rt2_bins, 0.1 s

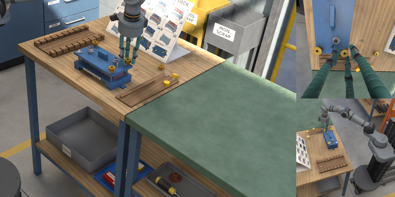R 543 -445 967, 9 11 -99, 64 76 14, 38. Base. Camera -559 -1476 1812, 64 52 -57, 68 -73 10

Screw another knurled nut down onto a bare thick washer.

0 127 127 127 122 132 128 179 128 128 128
